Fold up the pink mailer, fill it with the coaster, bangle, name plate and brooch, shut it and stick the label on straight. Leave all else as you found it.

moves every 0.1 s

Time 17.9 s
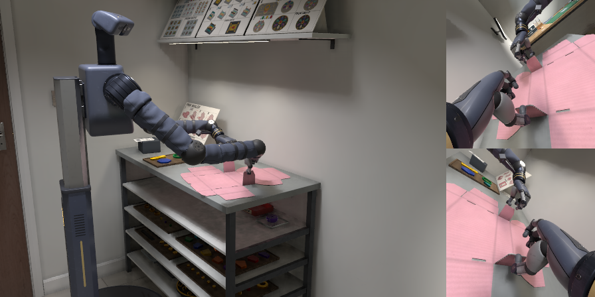C514 R531639705496592540491460591027t516519606i516578608m506543574r490540566l478539559e478597615 L512639748527592470440540569027t516481606i516421608m506456574r490460566l479461560e412599767

R495509517507505501500t499497501 L508508485494495496500
R496512516506506501500t499495501 L508512485494495496500t499505501
R496512517506506501500t499496501 L508513485495494496500
R494510515506506500500 L506510486497493496500t500502500
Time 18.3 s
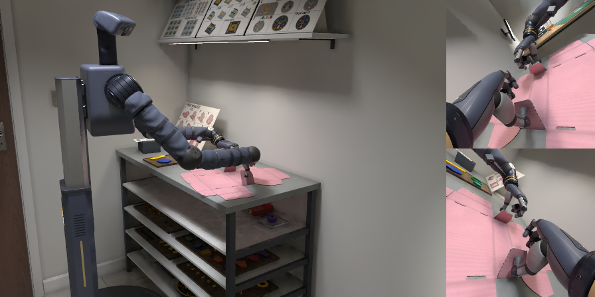C514 R529643712499588548499452588031t515515607i516578608m506544574r490540566l478539559e474602617 L517643741535588466437548561031t516485607i516421608m506456574r490460566l479461560e410604762

R495506508 L502506490498496497500t500502500
R497501502501502500500
R500500501500501500500 Lt500501500
Rt501500500
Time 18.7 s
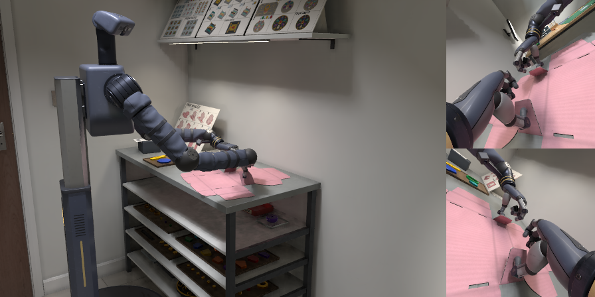C514 R528644714500587550502450587032t515514607i516578608m506544574r490540566l478539559e472604618 L517644740537587466436550559032t515486607i516421608m506456574r490460566l479461560e409606760

hold
R499505503500502500500t501501500 L502505497500497500500t500499500
R498512508500506500500 L504513493500494500500
R498517508499506500500 L504517492501495501500
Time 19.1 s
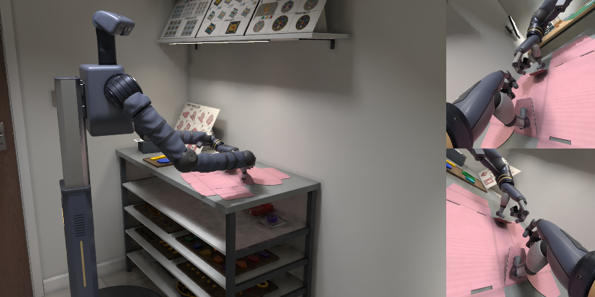C514 R528647715502587550505450587031t516515607i516578608m506544574r490540566l478539559e470606619 L518647738538587468434550556031t515485607i516421608m506456574r490460566l479461560e409607758

R498518506497503500500t500501499 L503518495502497503500t501500500
R499516504496501500500 L502516497503499503500
R500513503496500500500 L502513498503500503500
R500509502496500500500t500499500 L501509498502500503500
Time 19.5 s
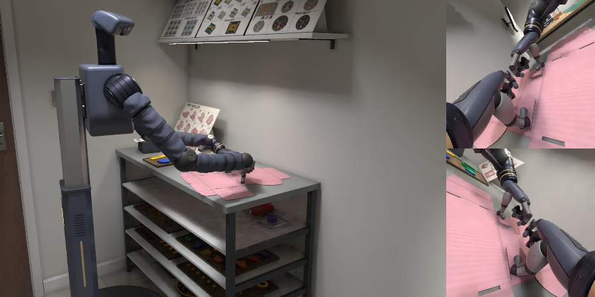C514 R527653717504590544508456589030t516516607i516578608m506544574r490540566l478539559e470606622 L519653737535590473430544556031t515484607i516421608m506456574r490460566l479461560e411607756

R500509501497499500500 L501509499502500503500
R500492500501498501500t500499500 L500492500500502500500
R501469498504496500500e506494486 L499469501497504497500
R504454490501493500500t500499500e515485481 L496454509499507499500
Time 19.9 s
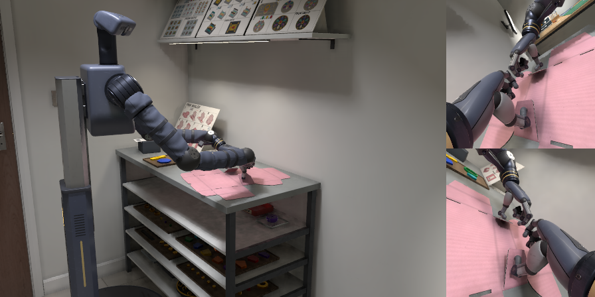C514 R528644716502589545503455589030t516516607i516578608m506544574r490540566l478539559e472604619 L519644737534589471433545559031t516485607i516421608m506456574r490460566l479461560e410606758

R505455480493490500500e522476483 L489455518505510505500
R500472478491491500500 L484472517506509506500
R494490482494493500500 L483490510504506504500
R485501478496493500500 L474502504503507504500
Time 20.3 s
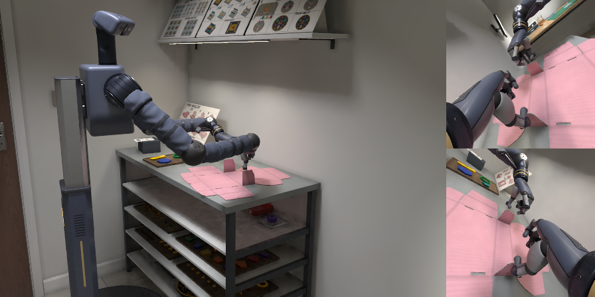C514 R527635707498594535492465593031t516515607i516578608m506544574r490540566l478539559e478597612 L511635743524594474437535570031t516485607i516421608m506456574r490460566l479461560e409601767

R477503470495491500500 L463503504504509504500
R471504465494490500500 L455503504505510504500
R469504465493490499500 L453504504505510504500
R469507466493492499500 L454507503505509504500
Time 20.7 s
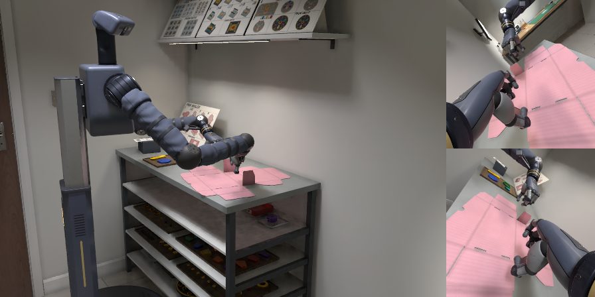C514 R514637691495597525478474594031t516515607i516578608m506544574r490540566l478539559e475597599 L491637745515597479447526580031t516485607i516421608m506456574r490460566l479461560e397602774

R470510467493494500500 L455510502505506504500e467499516
R469513468493497500500 L455513501505503504500
R468514468494499499500 L455514500505501504500
R468517470494499499500e484492468 L457516499505500504500
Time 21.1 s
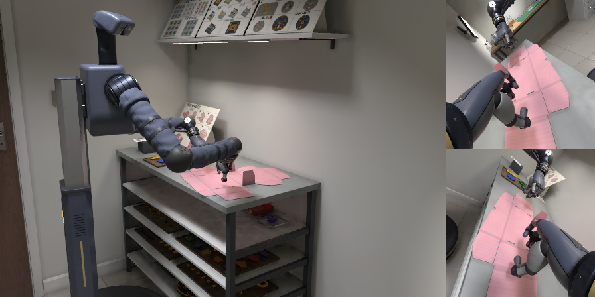C514 R501643676496599515474484595031t516515607i516578608m506543574r490540566l478539559e468595584 L471643745509599486448516584031t516485607i516421608m506456574r490460566l479461560e381602780

R470519474494500499500 L460519498505500504500
R477518480495500499500 L469519497504500503500
R484515488496500499500 L480515497503500502500
R491510494 L490509498
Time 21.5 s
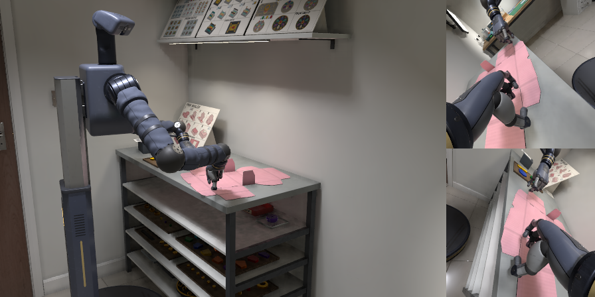C514 R492649668498600509474491596031t516515607i516578608m506543574r490540566l478539559e463592575 L459649744505600492448510585031t516485607i516421608m506456574r490460566l479461560e369602781

L497504499
hold
hold
R501512500501500500500 L501512499
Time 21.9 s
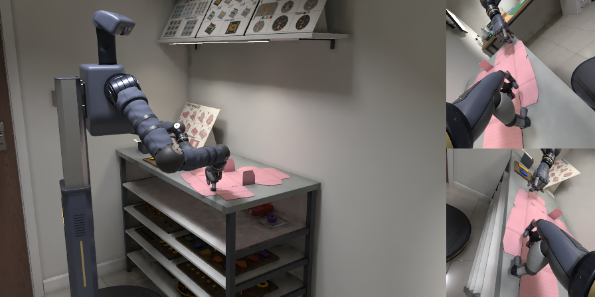C514 R491651668498600509474491596031t516515607i516578608m506543574r490540566l478539559e462593574 L458651744505600492448509585031t516485607i516421608m506456574r490460566l479461560e368602781

R502524500502499501500 L501524498499500499500
R501520501 L501520498
R500510502 L502510498
R498504504 L502504496
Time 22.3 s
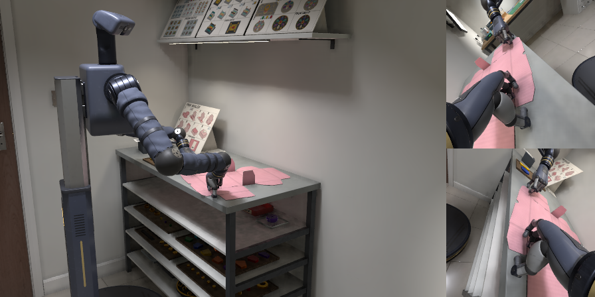C514 R492658668497599510473489596031t516515607i516578608m506543574r490540566l478539559e461596577 L459658743506599491448510585031t516485607i516421608m506456574r490460566l479461560e369604778

R496503507 L502503493t499500500
R496502509 L503503491
R497501509500501500500t501500500 L504501492
R499497506499502500500 L503497495500498501500
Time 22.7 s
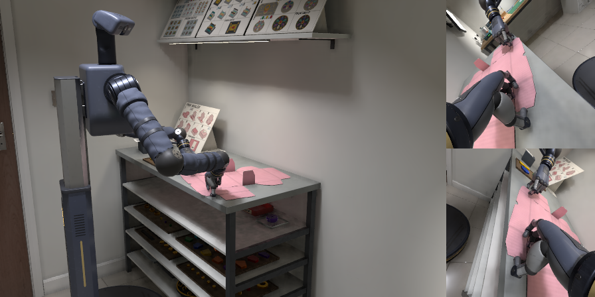C514 R490657671498600509474491596032t516514607i516578608m506544574r490540566l478539559e462597578 L460657740505600492447509585033t516486608i516421608m506456574r490460566l479461560e370605778

R500492504499503500500 L503492497500496501500
R499487504501503500500 L502488497t501497499
R498485504502501500500t501503499 L501485496498499499500
R497484506504500501500t500503499 L502483494496500497500t501496498
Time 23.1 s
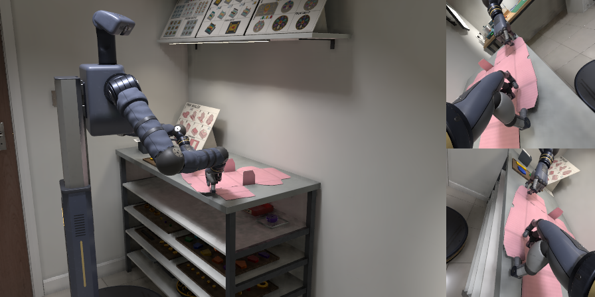C514 R491652672498599510476490597033t516513608i516578608m506543574r490540566l478539559e462595577 L461652740506599491445511583033t515487608i516421608m506456574r490460566l479461560e370604778

R497482508507500502500t501504498 L503482492494500496500
R495482510508501502500t500504498 L504482490493499496500t501496498
R494483512509501502500t500505498 L505484488492499496500t500496498
R494485514511501503500 L506486486491499495500
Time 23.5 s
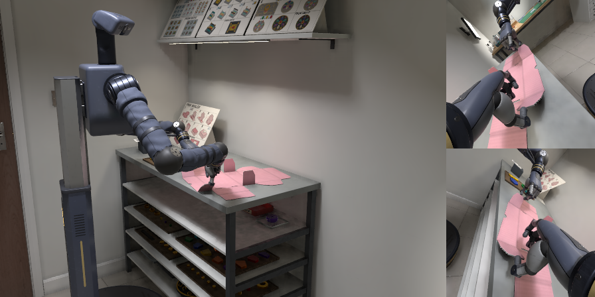C514 R489644676495597522478477595030t516516607i516578608m506543574r490540566l478539559e461594575 L463644736513597482445522581030t516484607i516421608m506456574r490460566l479461560e369604779

R494488516511501503500t500503499 L506488484490499494500
R493493517511501503500 L507492483490499494500
R494496516510501503500 L507496484491499495500
R494500516508501502500t499499500 L507500484492499495500t500502500
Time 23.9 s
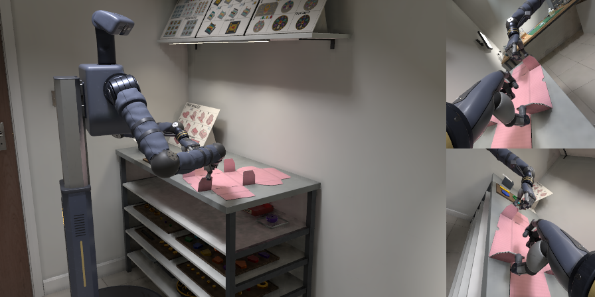C514 R486639683492593536480463591027t516519606i516578608m506543574r490540566l478539559e459597576 L466639729522593470447537576027t516480605i516421608m506456574r490460566l479461560e367606776

R494504516508501502500t500497501 L508504484493499496500t501503501
R494505517508501502500 L507508485494499496500t501505501
R494505516507501501500t500497501 L507506484494499496500t500503501
R492508515506502501500 L506507484495498496500
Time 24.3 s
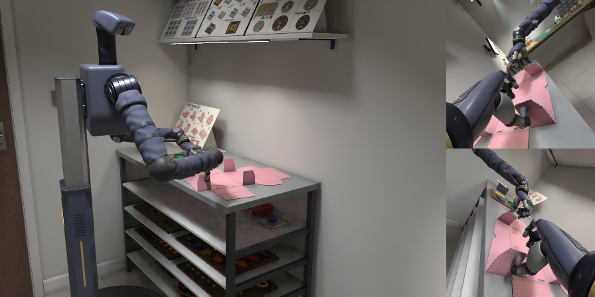C514 R484641689491589545482454587030t516516607i516578608m506544574r490540566l478539559e455603580 L469641723527589463448546572030t516484607i516421608m506456574r490460566l479461560e368611770

R493510514505502501500 L505510485496498497500
R496507509 L503507491t500501500
hold
hold
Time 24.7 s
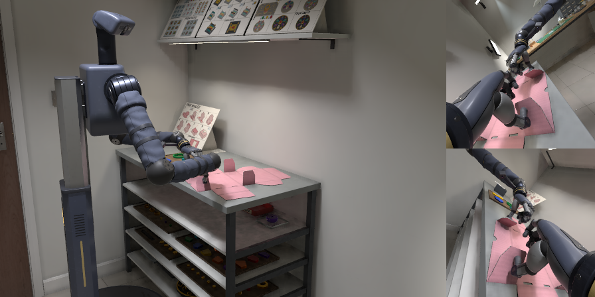C514 R481644693491587549484450585031t516515607i516578608m506544574r490540566l478539559e453606583 L470644719530587460448550569032t516485607i516421608m506456574r490460566l479461560e368613766

L500500500
R500501501 L501501499
R498508505500501500500 L502508495500499500500
R497515509 L504515492
R497517508498501500500 L504517493501499501500t500499500
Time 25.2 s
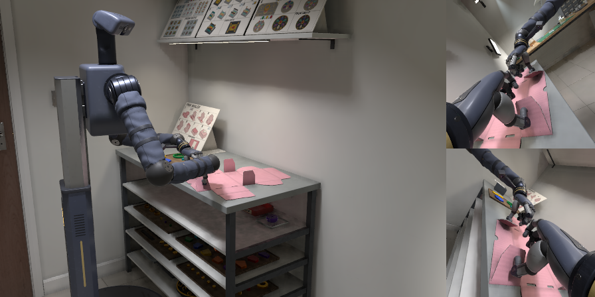C514 R481647695491587549485450585031t516515607i516578608m506544574r490540566l478539559e452608585 L471647717530587460447550569032t516485607i516421608m506456574r490460566l479461560e369614764

R498517505496501499500 L502517495503499502500
R499515503496500499500 L501515497504500502500
R500512502496500499500 L501512498504500502500
R500509501496500499500 L501509499503500502500
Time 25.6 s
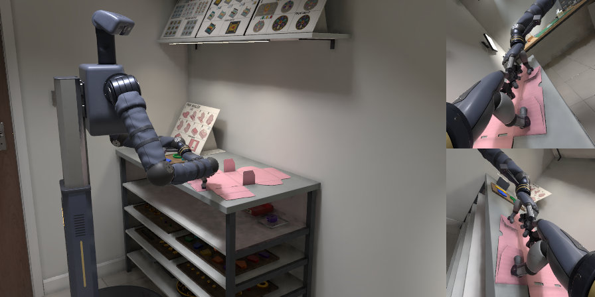C514 R480653697493590544485456588030t516516607i516578608m506543574r490540566l478539559e453608587 L472653715528590465445544571030t516484607i516421608m506456574r490460566l479461560e371615763

R500505502t500499500 L501505499t500501500
R501485501502499501500 L501485500498501500500
R502463497504499502500e508489486 L500463503496501498500
R505453487499498500500t501499500 L495453513501502501500
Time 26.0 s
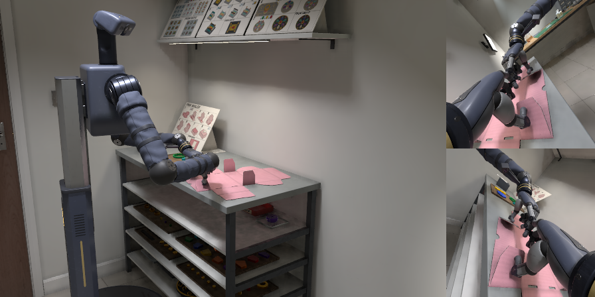C514 R481645696492589544485455588030t515515607i516578608m506544574r490540566l478539559e455606584 L472645716527589464446545571031t516484607i516421608m506456574r490460566l479461560e371614766

R508460480492497498500 L489460521506503505500
R513477490490497498500 L492477524506502505500
R518495505491497499500t500501500 L498493525504502503500
R526506517490496499500 L500500534505502503500
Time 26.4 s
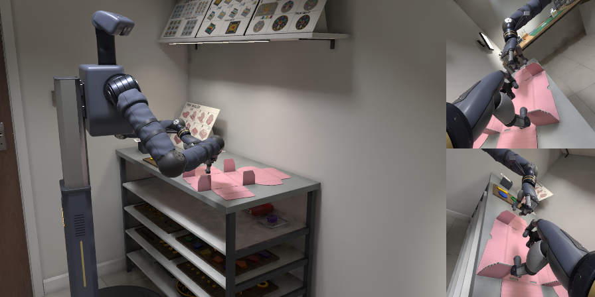C514 R486635692493595532479467592031t516515607i516578608m506544574r490540566l478539559e464599584 L468634726521593471446536576031t516484607i516421608m506456574r490460566l479461560e371607775

R532511521487495497500 L499501545506503504500
R530521520487497497500 L498502550506504505500
R524531516489499497500t500499500 L499503550507503505500
R516530511491499497500 L502509546507502504500
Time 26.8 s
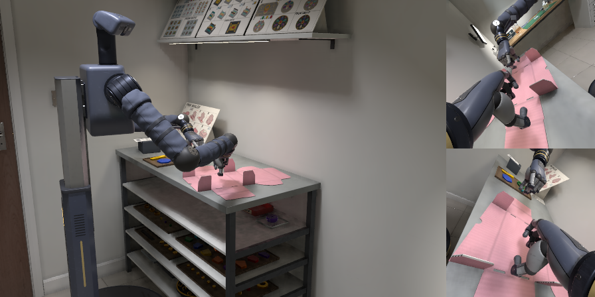C514 R499644700495599514474486595030t516516607i516578608m506543574r490540566l478539559e474599601 L467636748513597480448524582031t516484607i516421608m506456574r490460566l479461560e373600783

R511521506494499498500 L505517542507502504500
R505511502 L508526538507501504500
L510529534507500504500
R500500500500501499500 L509524526505500503500
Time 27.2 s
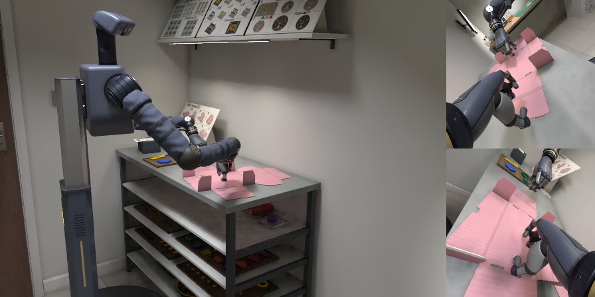C514 R502650702497600508473491596031t516515607i516578608m506543574r490540566l478539559e475600607 L470646766507599489448513584031t516484607i516421608m506456574r490460566l479461560e379598784

L506516517504500502500
L502508509
hold
hold
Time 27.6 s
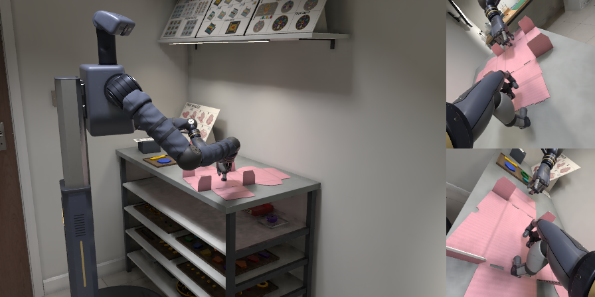C514 R502650702498600508473492596031t516515607i516578608m506544574r490540566l478539559e475600606 L472650771505600492448509585031t516484607i516421608m506456574r490460566l479461560e383598784

hold
R500511500 L501513499499500500500
R500520500 L502525499499500499500
R500518500 L501520498499500499500
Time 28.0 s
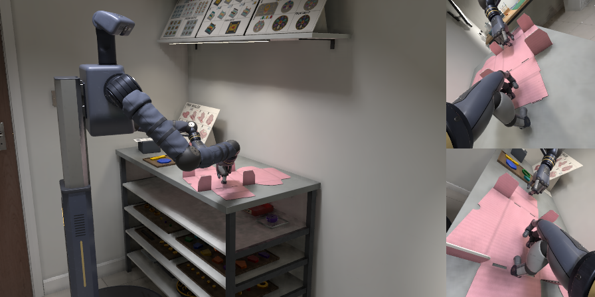C514 R502655702497600508473492596031t516515607i516578608m506544574r490540566l478539559e474601607 L472656770505599491448510585031t516484607i516421608m506456574r490460566l479461560e384600782

R500511500 L501510498
R500505500 L502504496
L502503493
R500504500 L503502491
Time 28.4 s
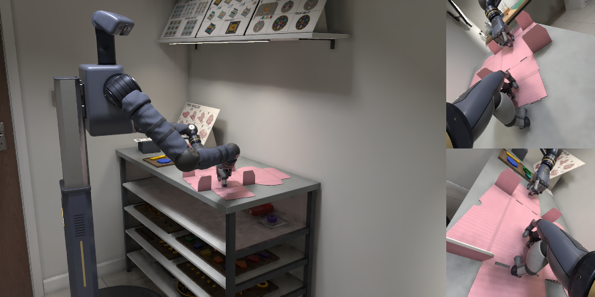C514 R502657701498600508473492596030t516515607i516578608m506544574r490540566l478539559e473602608 L473658769506599491448510585031t515484607i516421608m506456574r490460566l479461560e385601780

L504501491t501500500
L503497495500502501500
L501492497501504501500
L502488497500503500500
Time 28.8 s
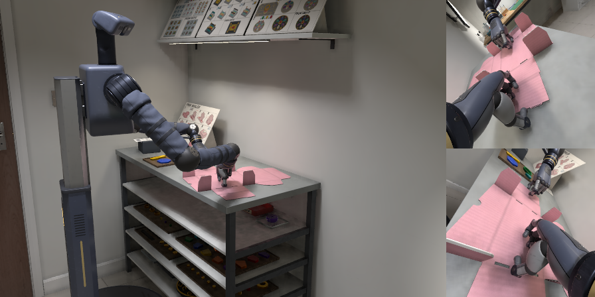C514 R502657701498600508474492596031t516515607i516578608m506544574r490540566l478539559e473602608 L473656767504600492450509586032t516486608i516421608m506456574r490460566l479461560e386600781

L502486496498501499500
L503484494496500498500t500498499
L503482492494500497500
L504480490493500496500t500497499
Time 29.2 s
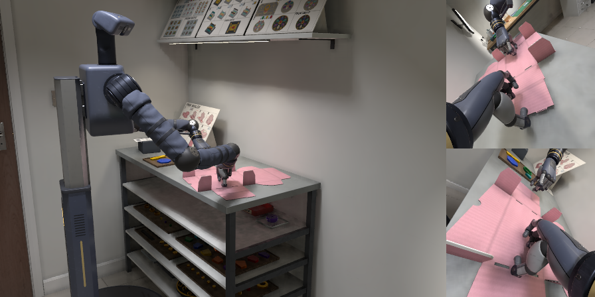C514 R502657701498600508474492596030t516515607i516578608m506543574r490540566l478539559e473602608 L474649765508599487451515586031t516485607i516421608m506456574r490460566l479461560e385600781

L505478490492500496500t500499500
L506476488491500496500t500501500
L506476486491500495500
L507478484491500495500
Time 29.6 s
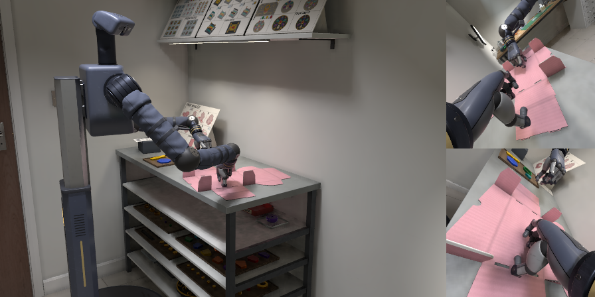C514 R502657701498600508474492596030t516516607i516578608m506543574r490540566l478539559e473602608 L477639759515596475453529583031t516484607i516421608m506456574r490460566l479461560e384600781

L508479482491500495500
L509482480492500496500
L510485479492500496500
L510489478493500497500
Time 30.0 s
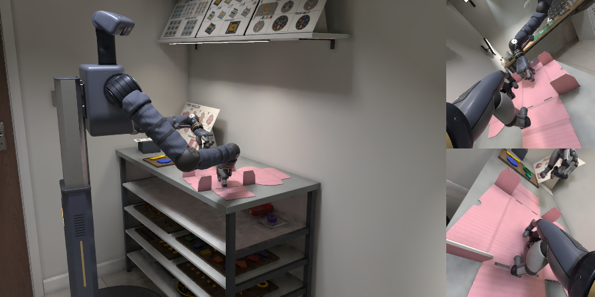C514 R502657701498600508474492596030t516516607i516578608m506544574r490540566l478539559e473602608 L481630750521590463455543579031t516485607i516421608m506456574r490460566l479461560e386603778

L509492478495500498500
L509495479
L508497484
L501497501503500501500
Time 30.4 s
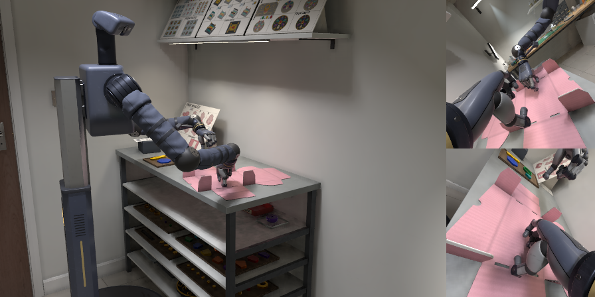C514 R502657701498600508473492596030t516516607i516578608m506544574r490540566l478539559e473602608 L485627741523588459456547577031t516485607i516421608m506456574r490460566l479461560e389605775

R500502500 L493496519506500503500
R500493499t500499501 L488496529509500505500e494484519
R502484494 L490495526511500506500e496482519
R508477481502500501500 L498495506510499506500
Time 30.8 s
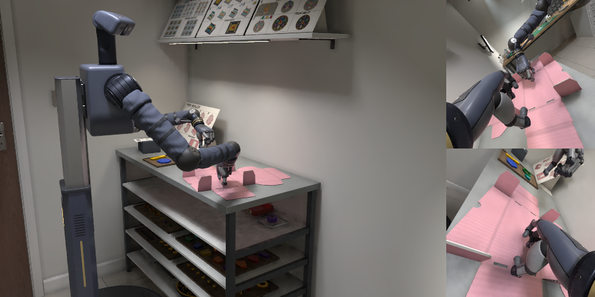C514 R502654701498600508473492596031t516515608i516578608m506543574r490540566l478539559e474601606 L481626751517594471453534582031t516485607i516421608m506456574r490460566l479461560e387599782

R514476467504500501500t500500499 L506499484508498505500
R518481458504500501500 L513505467509498505500
R519487454 L517511459509498505500
R519494453 L517519461508499504500
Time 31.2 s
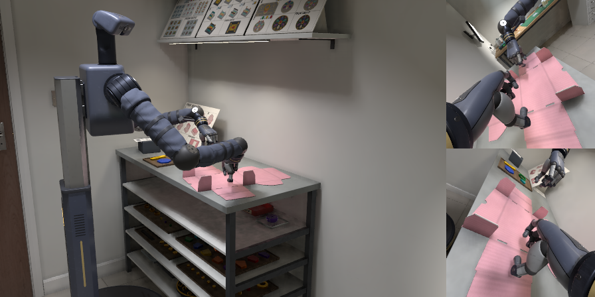C514 R510645683497599512474487596031t516515607i516578608m506544574r490540566l478539559e473596593 L485628740509598484449518584031t516485607i516421608m506456574r490460566l479461560e394598779

R520499453499500500500 L514527467507500503500
R519504454498500500500 L509536477505500503500
R517508459497500500500 L506540486
R512513471 L503536492501500500500
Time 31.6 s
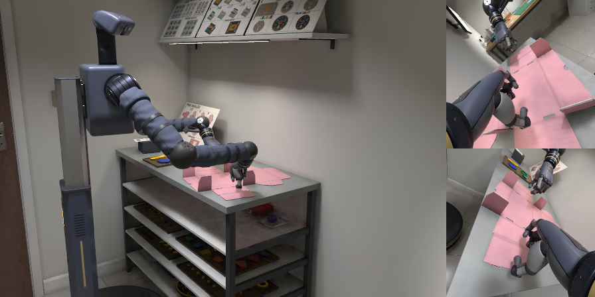C514 R518647664497599510474489596031t516515607i516578608m506544574r490540566l478539559e472592584 L490643729505600491448510585031t516485607i516421608m506456574r490460566l479461560e401602771

R507515484498500499500 L501527496501500500500
R503510493 L500514499
hold
hold
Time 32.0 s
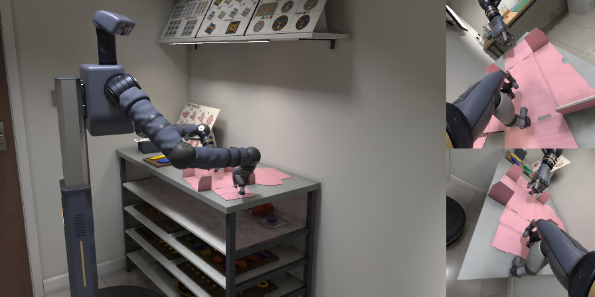C514 R520651659498600509474491596031t516515607i516578608m506543574r490540566l478539559e471592584 L490650728504600492448509585031t516485607i516421608m506456574r490460566l479461560e401604769

hold
R500512500e501502503 L500510500
R500523500501499501500e500506507 L500520499
R500520501 L500520499
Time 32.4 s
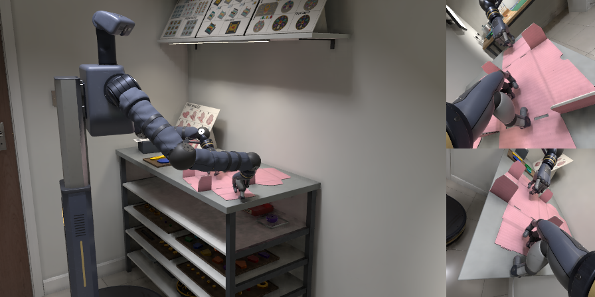C514 R520657659497599509473490596031t516515607i516578608m506544574r490540566l478539559e471593585 L490656728504600492448509585031t516485607i516421608m506456574r490460566l479461560e401605767

R500510503501500500500 L500514500
R498504504 L500507500
R496504507 Lt499500500
R497504509 L500506500
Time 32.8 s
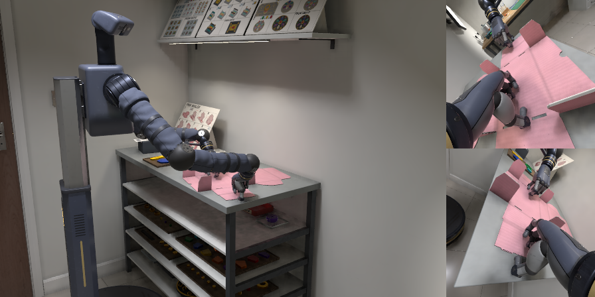C514 R520658661498599510473490596030t515516607i516578608m506544574r490540566l478539559e471594587 L490657728505600493448509585030t516484607i516421608m506456574r490460566l479461560e401606766

R497503509
R497502507 L500506500500500500500
R498501505t501500500
R498498505500498501500 Lt500501501
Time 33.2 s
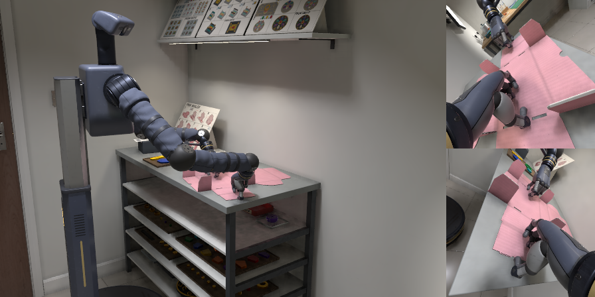C514 R519657662498600509473490596032t515514607i516578608m506544574r490540566l478539559e471595587 L490657728505600494448508585030t516484607i516421608m506456574r490460566l479461560e401606766

R498493505499497500500
R498488505500498500500t501502499 L500506500
R498487506501499501500t501503499
R499492505
